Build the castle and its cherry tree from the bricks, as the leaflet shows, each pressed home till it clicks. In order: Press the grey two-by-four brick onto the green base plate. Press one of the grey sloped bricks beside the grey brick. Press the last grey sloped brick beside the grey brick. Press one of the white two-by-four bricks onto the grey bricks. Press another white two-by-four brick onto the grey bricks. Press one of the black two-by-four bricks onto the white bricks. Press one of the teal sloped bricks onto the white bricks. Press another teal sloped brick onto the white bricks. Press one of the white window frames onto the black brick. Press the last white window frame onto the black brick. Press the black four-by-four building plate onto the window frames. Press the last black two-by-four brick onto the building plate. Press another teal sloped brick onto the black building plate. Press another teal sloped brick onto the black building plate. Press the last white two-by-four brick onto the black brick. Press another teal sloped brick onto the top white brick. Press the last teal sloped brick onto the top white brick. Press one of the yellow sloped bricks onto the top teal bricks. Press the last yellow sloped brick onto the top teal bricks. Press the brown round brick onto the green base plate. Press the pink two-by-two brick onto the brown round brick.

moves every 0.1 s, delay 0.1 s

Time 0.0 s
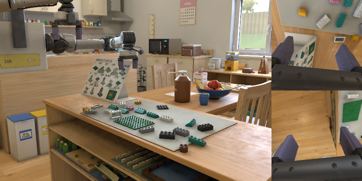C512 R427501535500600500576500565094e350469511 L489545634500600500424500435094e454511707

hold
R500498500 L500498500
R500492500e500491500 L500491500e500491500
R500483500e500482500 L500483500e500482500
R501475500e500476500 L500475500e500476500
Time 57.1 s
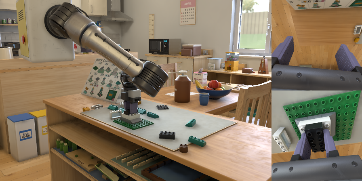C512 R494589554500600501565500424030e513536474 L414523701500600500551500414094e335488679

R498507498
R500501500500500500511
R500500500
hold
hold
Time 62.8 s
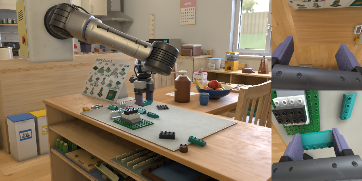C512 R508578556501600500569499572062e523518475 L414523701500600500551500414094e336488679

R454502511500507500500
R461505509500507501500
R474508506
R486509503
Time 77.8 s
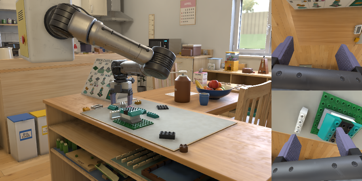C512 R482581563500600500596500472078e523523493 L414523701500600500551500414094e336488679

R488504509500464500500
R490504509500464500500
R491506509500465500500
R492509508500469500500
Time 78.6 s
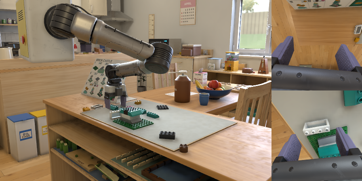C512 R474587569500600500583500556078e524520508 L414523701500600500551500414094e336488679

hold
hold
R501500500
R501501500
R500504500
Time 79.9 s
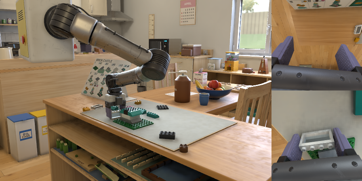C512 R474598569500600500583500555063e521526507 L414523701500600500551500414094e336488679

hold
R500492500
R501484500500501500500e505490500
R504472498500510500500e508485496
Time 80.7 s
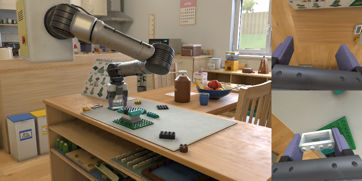C512 R478583568500600500596500528063e524521503 L414523701500600500551500414094e336488679

R523483489500536500500
R524487488500536500500
R524490488500535500500e501495476
R524493488500535500500
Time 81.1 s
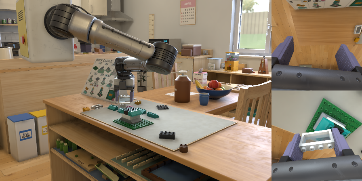C512 R487576563500600501597500477063e525519493 L414523701500600500551500414094e336488679

R523496489500535500500
R519500490499534500500
R515503492499530500500
R511507495500520500500
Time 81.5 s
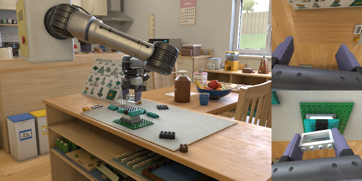C512 R496575559500600500575500434063e525518483 L414523701500600500551500414094e336489679

R506510497500509500500
R502507499
hold
hold
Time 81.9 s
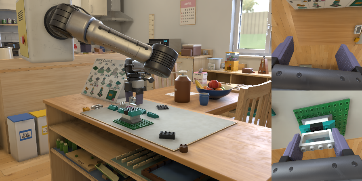C512 R498578558500600500566500425063e524520481 L414523701500600500551500414094e336488679

R500500500
R500501500
R501504500
R501508500
R501508500
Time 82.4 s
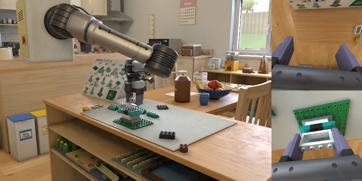C512 R499579558500600500566500425063e523520481 L414523701500600500551500414094e336488679

R500506500
R499503499
R499502499
R500501499
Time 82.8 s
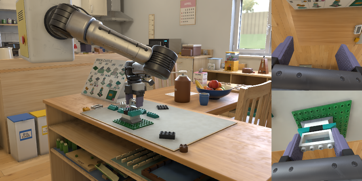C512 R499581557500600500566500425063e523522481 L414523701500600500551500414094e336488679

R501501500
hold
R501500501
R500500501
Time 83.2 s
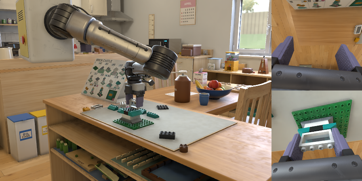C512 R499581557500600500566500425063e523522480 L414523701500600500551500414094e336488679

R499501501
R499503500
R499505499
R499508498
R498510497
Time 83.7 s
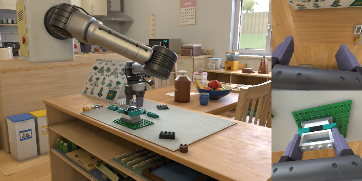C512 R499582558500600500566500425063e523522481 L414523701500600500551500414094e336488679

hold
hold
hold
R499504499
R500501500500500500511
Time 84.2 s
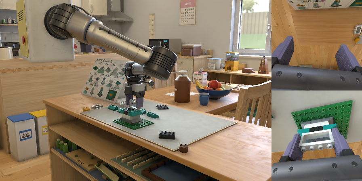C512 R499582558500600500566500425063e523522480 L414523701500600500551500414094e336488679

R500500500
Re501497501
hold
hold
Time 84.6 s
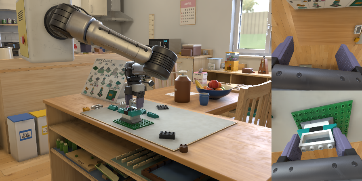C512 R499582558500600500566500425073e523522481 L414523701500600500551500414094e336489679

hold
R500499500
R500494500
R500487500
R501476500
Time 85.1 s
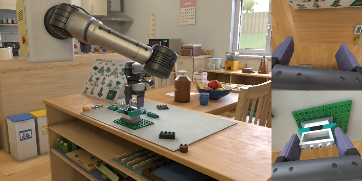C512 R499581558500600500566500425074e523521481 L414523701500600500551500414094e336488679

R500470500
R500472500
R500481500
R500491500
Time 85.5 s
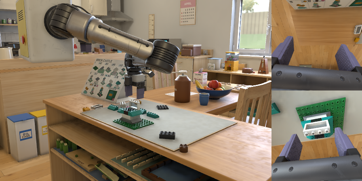C512 R499570557500600500566500425074e525517480 L414523701500600500551500414094e336488679

hold
hold
B500501500
B499508504
B496522511
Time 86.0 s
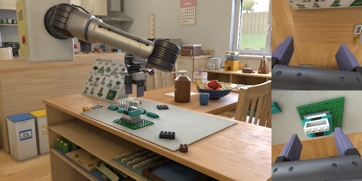C512 R499569558500600500566500425074e525516480 L413523701500600500551500414094e335488679

B492537519
B490550526
B490557530
B491560530
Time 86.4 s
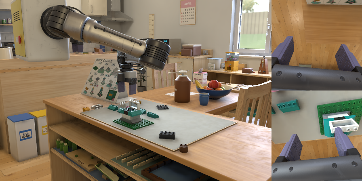C512 R487569575500600500570500429074e519516496 L393523713500600500555500417094e320488686

B492556528
B494548524
B497534518
B499518509
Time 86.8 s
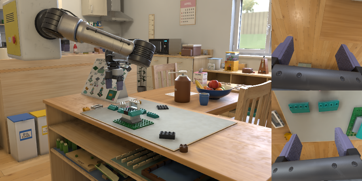C512 R469569600500600500576500435074e507516524 L366523730500600500562500421094e294488697

hold
hold
hold
hold
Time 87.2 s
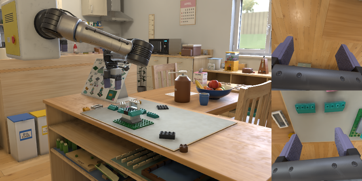C512 R468569602500600500576500435074e505516530 L363523731500600500562500422094e289488699

hold
hold
R500500500500500500504
R498499501499497501500
R497498502498493501500
